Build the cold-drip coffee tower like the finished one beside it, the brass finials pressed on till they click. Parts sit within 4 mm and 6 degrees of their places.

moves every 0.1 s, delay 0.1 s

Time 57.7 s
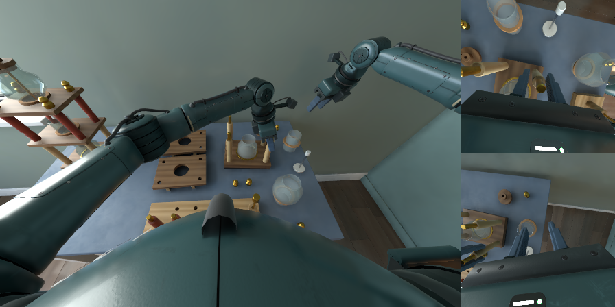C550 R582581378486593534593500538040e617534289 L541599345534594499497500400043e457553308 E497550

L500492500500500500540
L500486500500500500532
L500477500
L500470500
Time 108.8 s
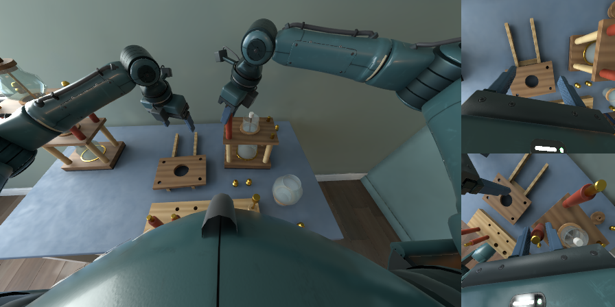C550 R499570349468593519553501585035e586525310 L461581351509596525595499469085e397548294 E497550

R500488500
R500478500
R500465500
R499458499
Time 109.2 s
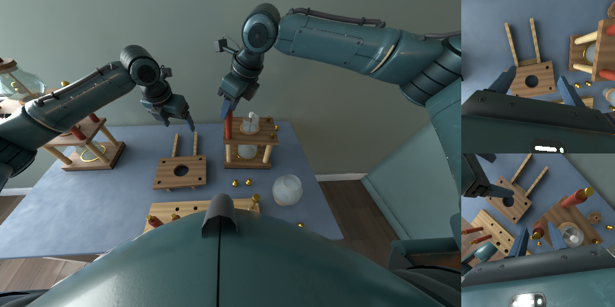C550 R499560349468593519553501585040e585521310 L461581351509596525595499469085e397548294 E497550

R498469494e496481497
R495485487e497488498
R490497476500498500500e499495499
R485503465500495500500
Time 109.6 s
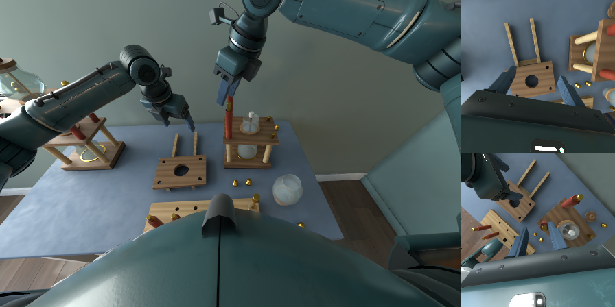C550 R496551342467593518552501586040e584515309 L461581351509596525595499469085e397548294 E497550

R481507457500492500500
R478511454500490500500
R477515454500489500500
R477517455500489500500e483501505
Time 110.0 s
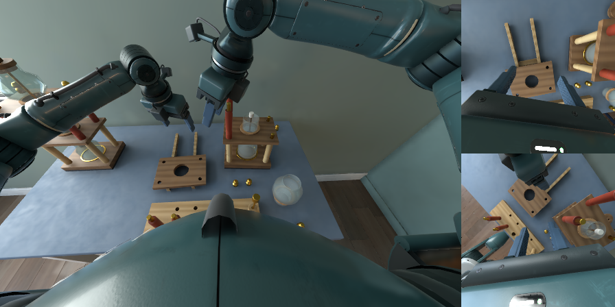C550 R487556323465593514539500592040e580516310 L461581351509596525595499469085e397548294 E497550

R475519455500488500500e479499505
R475520456500487500500e475503506
R475522458499488500500e473508507
R475524458499488500500e469508506
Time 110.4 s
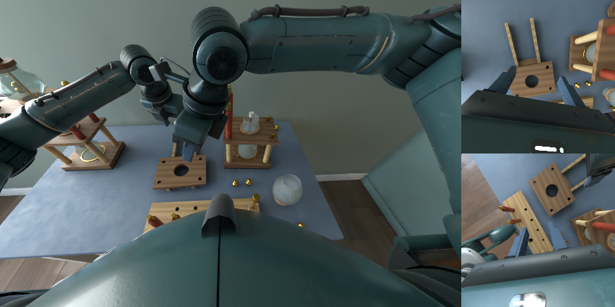C550 R477563306464593509524500597040e573516312 L461581351509596525595499469085e397548294 E497550

R476527460500488500500
R478530463500489500500
R481534467500491500500
R485535473500493500500
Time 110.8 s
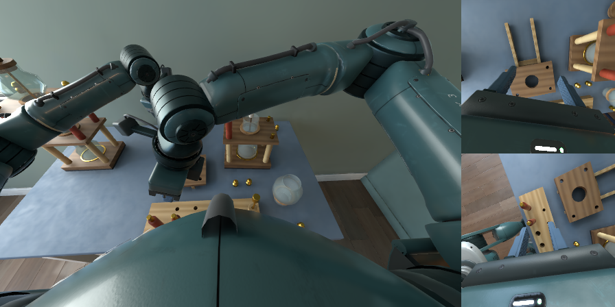C550 R465578287463593502506500600040e555522315 L461581351509596525595499469085e397548294 E497550

R490532483
R496526492
R499517497
R500508499
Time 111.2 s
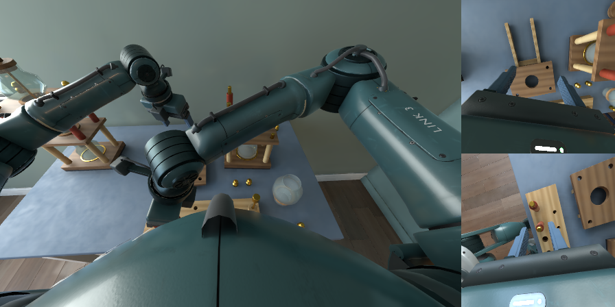C550 R463589282463593501503500600040e550528315 L461581351509596525595499469085e397548294 E497550

R500503501
R500501501
hold
hold
R500515500
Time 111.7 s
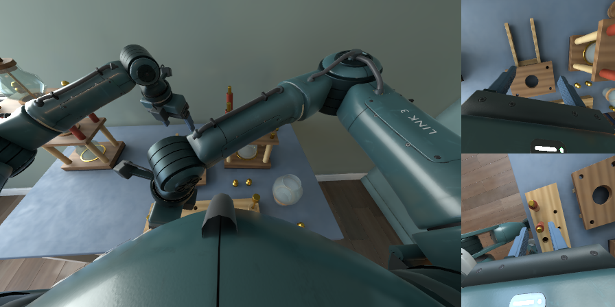C550 R462590283463593501503500600040e550529315 L461581351509596525595499469085e397548294 E497550

R500531500e496516500
R500538500e497519500 Le500500500
R500534501e499519500
R500523500e499512500
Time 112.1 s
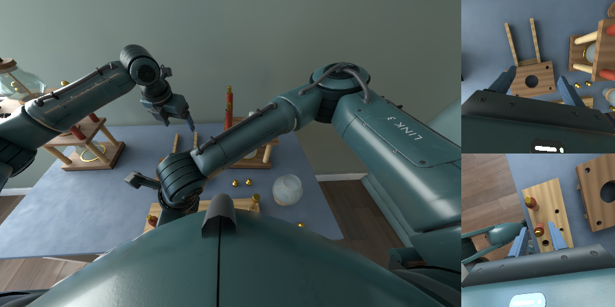C550 R462603283463593501503500600040e548537315 L461581351509596525595499469085e397548294 E497550

R500511500
R500504500
hold
hold
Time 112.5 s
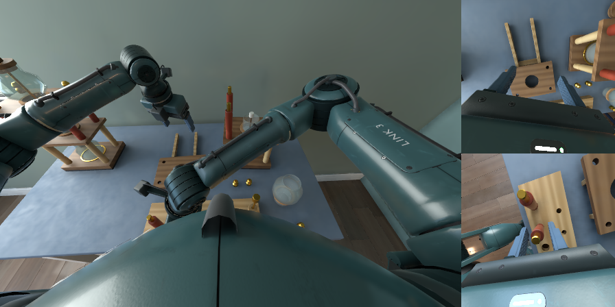C550 R462608283463593501503500600040e548538315 L461581351509596525595499469085e397548294 E497550

hold
R500500500499500500477
hold
R500500500500500500500
hold
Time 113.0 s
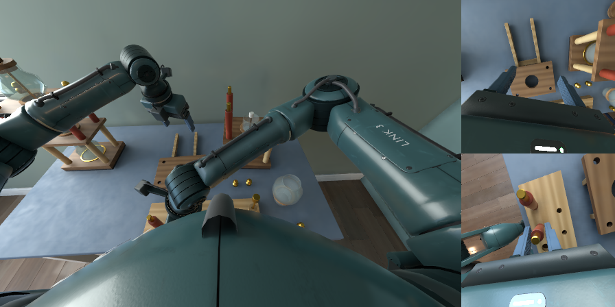C550 R462608283463593500503501600023e548539315 L461581351509596525595499469085e397548294 E497550

hold
hold
R500494500
R500484500
R500472500
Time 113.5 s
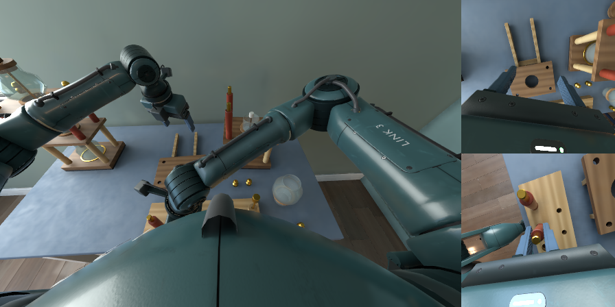C550 R462606283463593501503501600021e548537315 L461581351509596525595499469085e397548294 E497550

R500462500
R502455502
R507453505
R514454510500502500500
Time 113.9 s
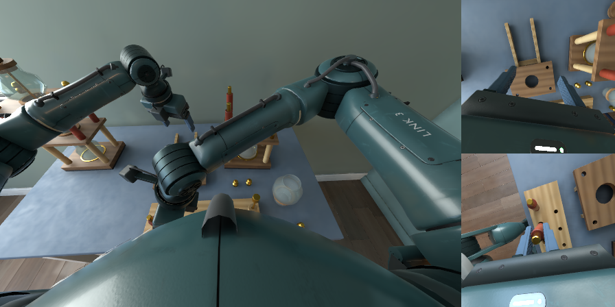C550 R463589283463593501503501600021e552527315 L461581351509596525595499469085e397548294 E497550

R521458517500504500500
R527463524500507500500e537478496
R532468528500508500500
R534472532500509500500
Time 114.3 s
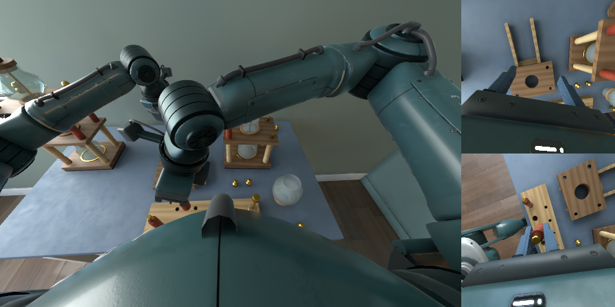C550 R472573290463593503509501600021e563520314 L461581351509596525595499469085e397548294 E497550

R534476534500510500500
R534480536500511500500
R534482538500511500500
R534485539500511499500
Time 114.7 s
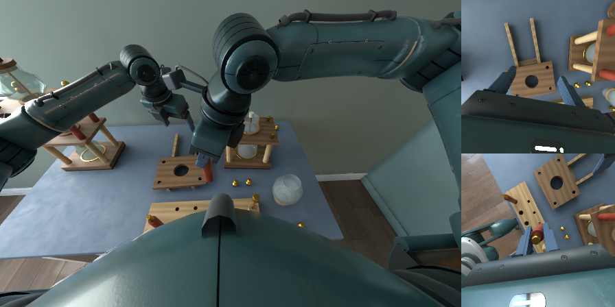C550 R487562305463593508523501597021e582517310 L461581351509596525595499469085e397548294 E497550

R534487540500511499500
R534488542500512500500
R533490542501512500500
R532492543501512500500e518499489
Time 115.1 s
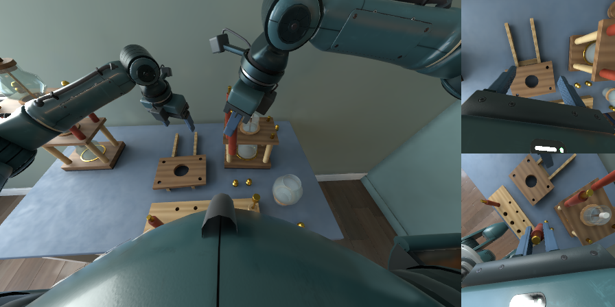C550 R503555322465593514540501592021e595518304 L461581351509596525595499469085e397548294 E497550

R532493544500512500500
R532495544500511500500
R531497544500511499500
R530498545501512499500
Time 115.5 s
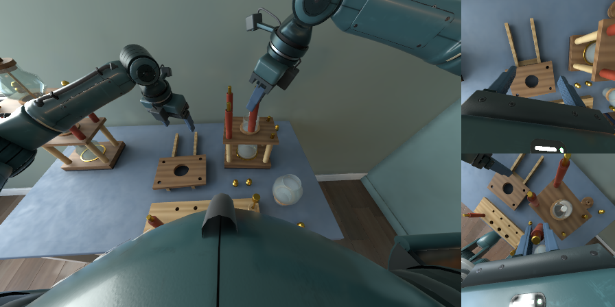C550 R517552341468593520555501583021e602518300 L461581351509596525595499469085e397548294 E497550

R530500546501512500500
R528503545501510500500e499501501
R526507542500509500500
R520510533500507500500
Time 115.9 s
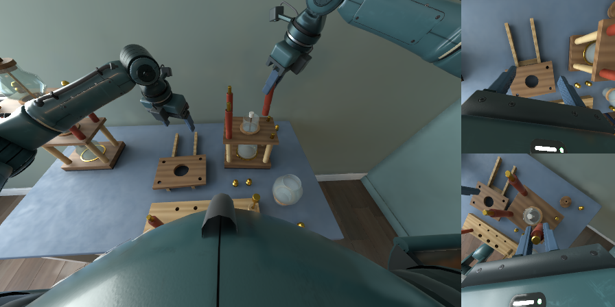C550 R532553363473593525569501572021e602520301 L461581351509596525595499469085e397548294 E497550

R513514521
R506514511501501499500
R501512504
R499509500
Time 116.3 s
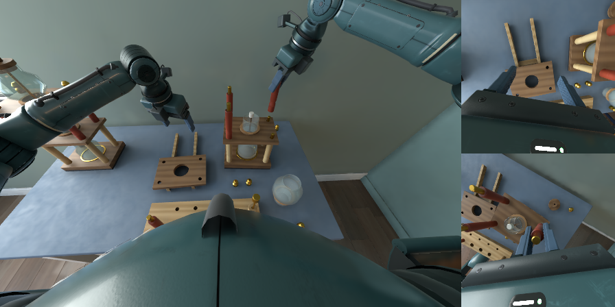C550 R538559372475593527573500568021e601523302 L461581351509596525595499469085e397548294 E497550

R500505499
R500502500
hold
hold
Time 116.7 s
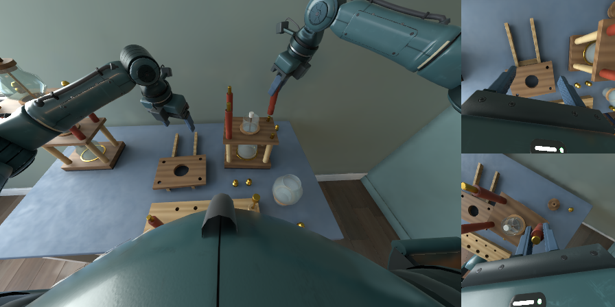C550 R537561372475593527573500568021e601524302 L461581351509596525595499469085e397548294 E497550

hold
R500501500
R500504500
R500506499
R500506499
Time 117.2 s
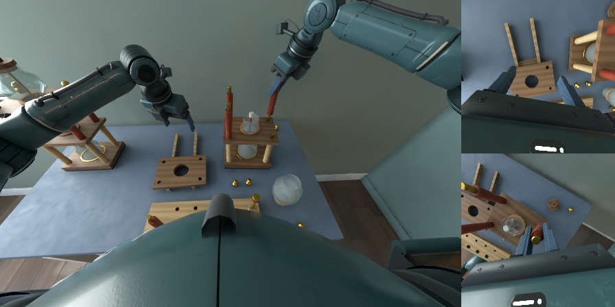C550 R537562372475593527573500568021e601524302 L461581351509596525595499469085e397548294 E497550

R500505500
R501505500
R501506500
R500506500
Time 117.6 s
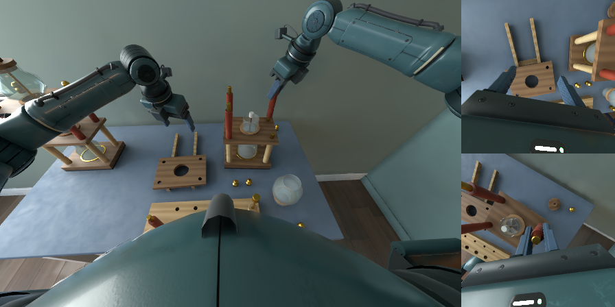C550 R537564372475593527573500568021e602525302 L461581351509596525595499469085e397548294 E497550

R500505500
R500505500
R500506500
R500506500
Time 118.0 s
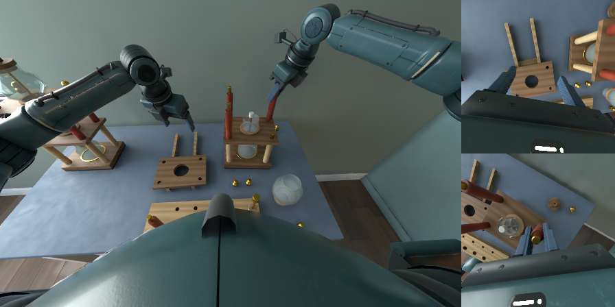C550 R538567372475593527573500568021e602526302 L461581351509596525595499469085e397548294 E497550

R500505500
R500505500
R500504500
R500502500
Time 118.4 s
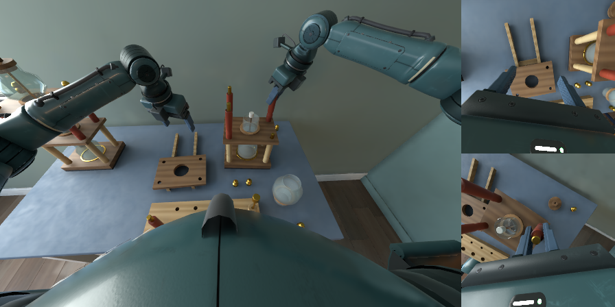C550 R537569372475593527573500568021e602527302 L461581351509596525595499469085e397548294 E497550

hold
hold
R500502500500500500519
R500501500
R500499500
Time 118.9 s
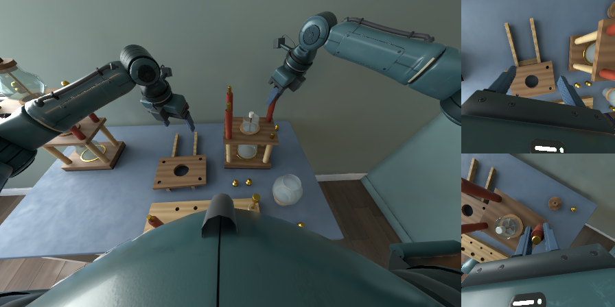C550 R537570372475593527573500568031e602528302 L461581351509596525595499469085e397548294 E497550

R500496500
R500488500e499493500
R500478500e498488500
R500465500e496483500
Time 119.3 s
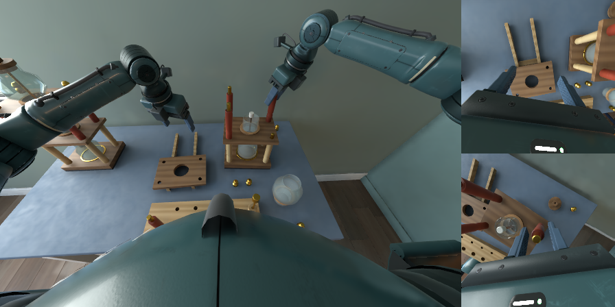C550 R537566372475593527573500568040e602525302 L461581351509596525595499469085e397548294 E497550

R499458499e494481500
R496469495
R492485489500499500500
R485498480500497501500
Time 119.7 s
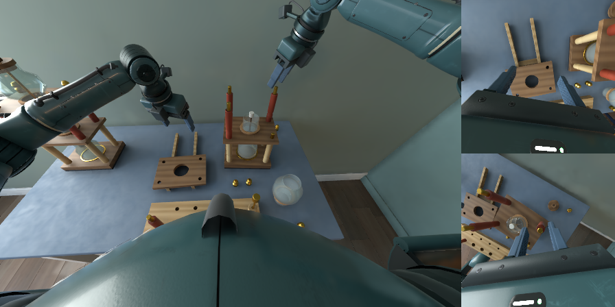C550 R536552370475593527573500569040e601519302 L461581351509596525595499469085e397548294 E497550

R477503471501494501500
R470507464501492501500
R466509460501491502500
R464511460501490502500e498501502
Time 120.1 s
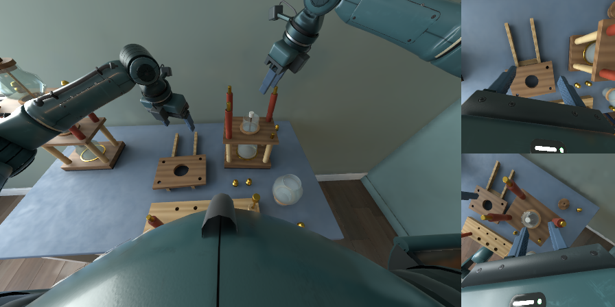C550 R525553357471592526566500575040e602520301 L461581351509596525595499469085e397548294 E497550

R464511461501489502500e494499504
R463511461501489502500
R462511462501490502500
R462510463501490502500
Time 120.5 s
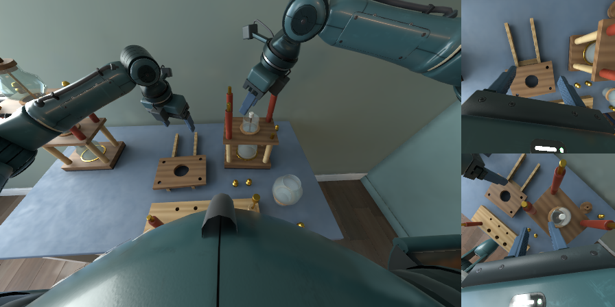C550 R509558340464591523553500585040e598521304 L461581351509596525595499469085e397548294 E497550

R462510463500489502500
R461511463500489503500e477500511
R461511463501489503500
R461510463501489502500
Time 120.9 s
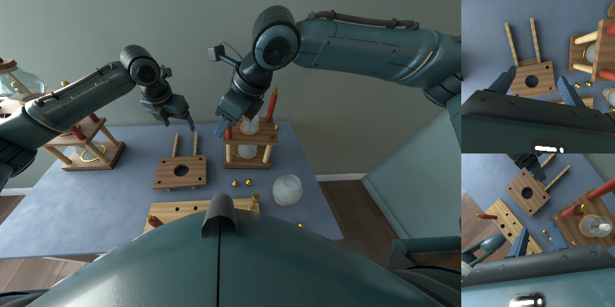C550 R493562325459589518541500591040e591521308 L461581351509596525595499469085e397548294 E497550

R462511464500490502500
R461512464500490502500
R461512464500490503500
R461513464500490503500
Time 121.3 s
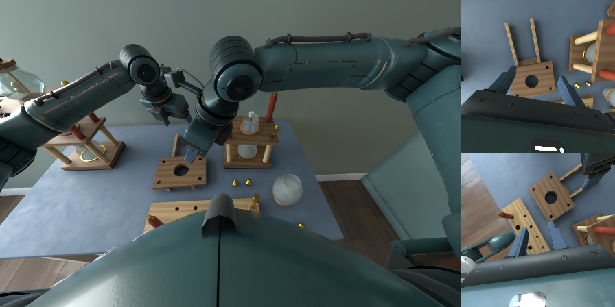C550 R474567307453588511524500597040e572523314 L461581351509596525595499469085e397548294 E497550

R462514464501490502500e459504505
R463517465501491502500e457505502
R464520466500491502500e458510500
R468524470500492502500e464514499
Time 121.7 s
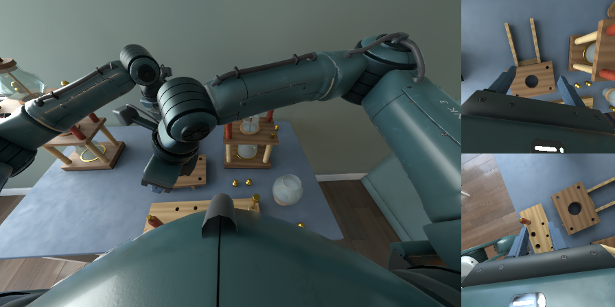C550 R457575291450586505510500599040e553526315 L461581351509596525595499469085e397548294 E497550

R475527476500494502500e470514497
R485527484e479515497
R493523492
R498516497
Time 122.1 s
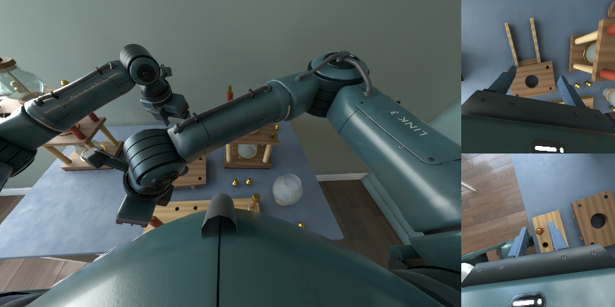C550 R447586282448585501503500600040e543532314 L461581351509596525595499469085e397548294 E497550

R499510500
hold
hold
hold
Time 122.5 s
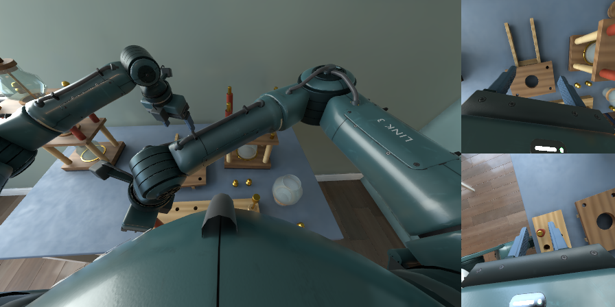C550 R447590282448585501503500600040e543534314 L461581351509596525595499469085e397548294 E497550

R501515500
R501531500
R500538500
R500535500
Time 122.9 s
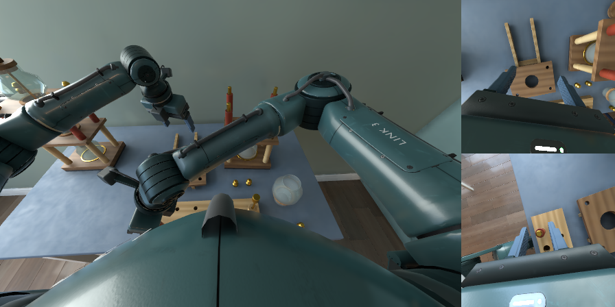C550 R447597282448585501503500600040e543538314 L461581351509596525595499469085e397548294 E497550

R500524500
R500511500
R500503500
hold
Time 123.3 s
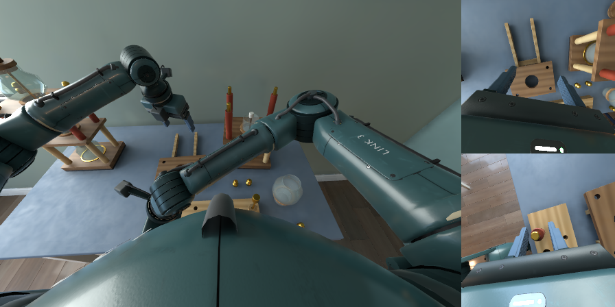C550 R447607282448585501503500600040e542545313 L461581351509596525595499469085e397548294 E497550

hold
R500500500500500500477
hold
hold
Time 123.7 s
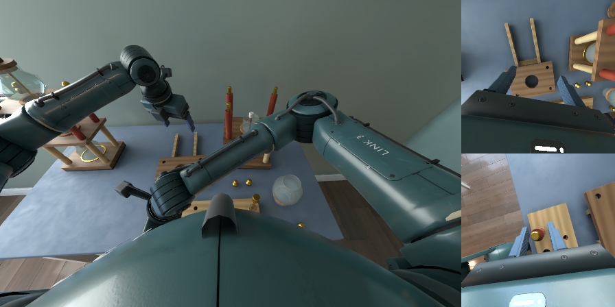C550 R447607282448585501503500600033e542545313 L461581351509596525595499469085e397548294 E497550

hold
hold
hold
R500494500
R500484500
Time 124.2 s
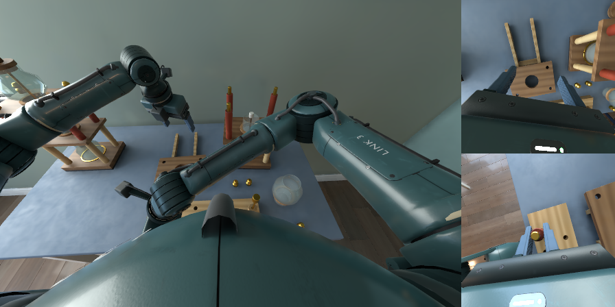C550 R447607282448585501503500600021e542544313 L461581351509596525595499469085e397548294 E497550

R500472500e500480502
R500462500e503473503
R503460502
R508468506
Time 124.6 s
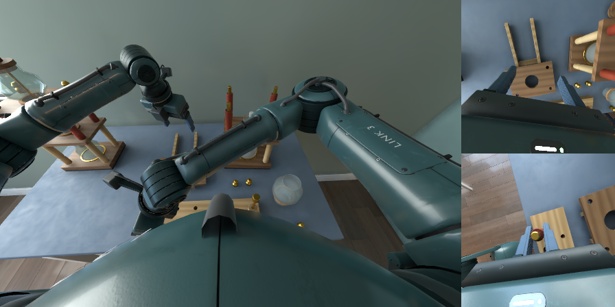C550 R447594282448585501503500600021e543535314 L461582351509596525595499469085e397549294 E497550

R517474514500502500500
R527475523500505500500
R535475529500508500500
R539477532500510500500
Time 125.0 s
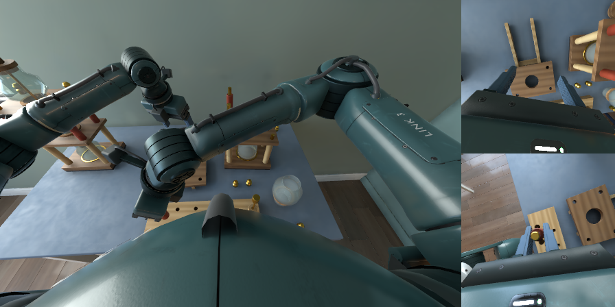C550 R454584288448585503507500600021e552531316 L461582351509596525595499469085e397549294 E497550

R540480533500511500500
R541482534500512500500
R542484534500513500500e548490489
R543484534500514499500
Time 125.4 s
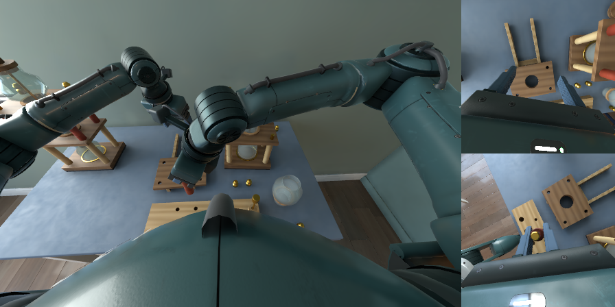C550 R474573304449585513525500597021e579525312 L461582351509596525595499469085e397549294 E497550

R542485533500513499500
R543486533500513500500
R543487533500513500500
R544487534500513500500
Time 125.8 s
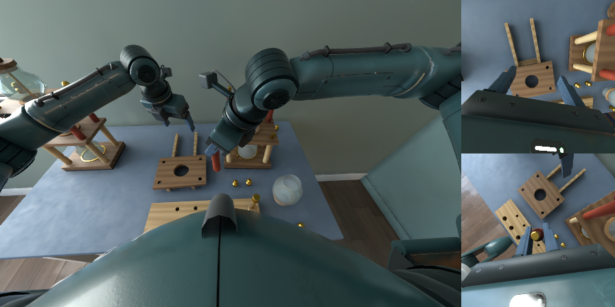C550 R494566319452585523544500590021e597523304 L461581351509596525595499469085e397548294 E497550

R544487533500513500500e531497478
R544487532500513499500e529496478
R544487532500512499500e525498479
R544488533500512500500
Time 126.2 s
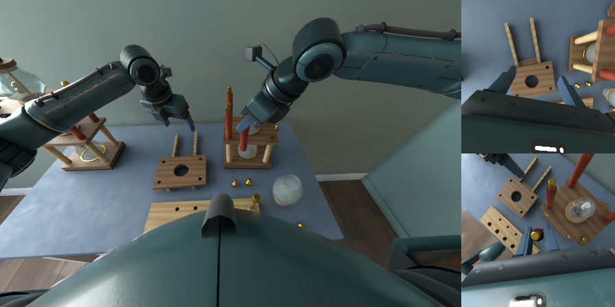C550 R514560333458585531560500580021e610522295 L461581351509596525595499469085e397548294 E497550

R542490531500511500500
R539491527500509500500
R530496521500506499500
R520502514
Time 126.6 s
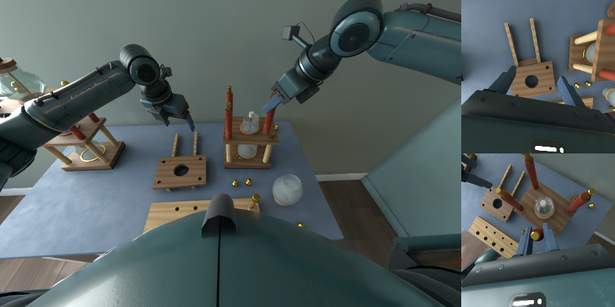C550 R532556346463585537572501570021e617523288 L461581351509596525595499469085e397548294 E497550

R510506507501501500500
R504508503
R501508500
R500506500
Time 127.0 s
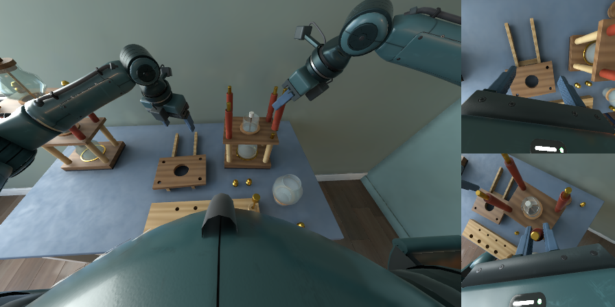C550 R536558349464585539573500569021e618525287 L461581351509596525595499469085e397548294 E497550

R500504500
hold
hold
hold
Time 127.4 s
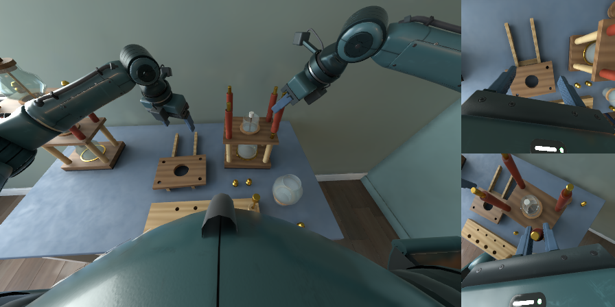C550 R536560349464585539573500569021e618526287 L461581351509596525595499469085e397548294 E497550

R500500500
R500503500
R500505500
R500506500
R500506500
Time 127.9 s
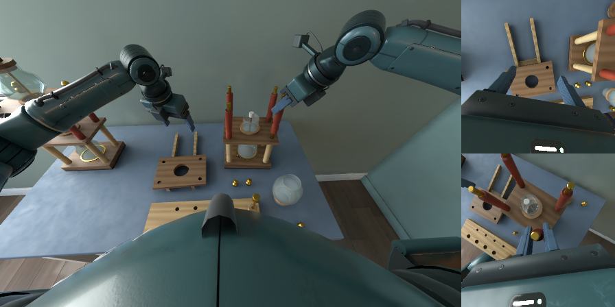C550 R536562349464585539573500569021e618526287 L461581351509596525595499469085e397548294 E497550

R500505500
R500505500
R500506499
R500506499
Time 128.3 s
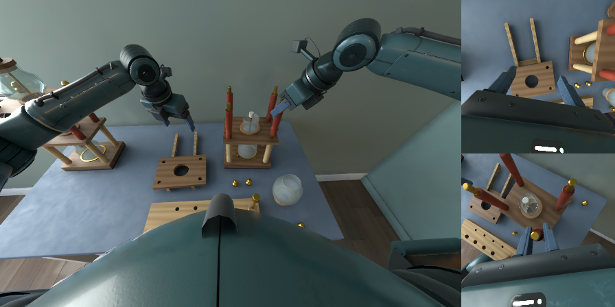C550 R536565349464585539573500569021e619527287 L461581351509596525595499469085e397548294 E497550

R500505500
R500505500
R500506500
R500506500e501498499
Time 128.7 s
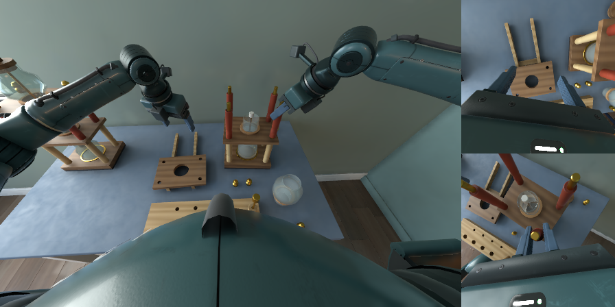C550 R536567349464585539573500569021e619528286 L461581351509596525595499469085e397548294 E497550

R500506500
R500504500
hold
hold
R500502500499500500519 L495505496500497500500
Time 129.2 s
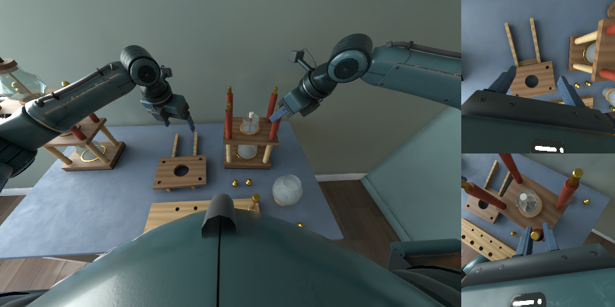C550 R536569349464585539573500569021e619528286 L461581351509596525595499469085e397549294 E497550

R500501500 L490511491500494500500
R500499500 L483518486500491500500
R500496500 L479523482500488500500
R500488500 L475527480500486500500
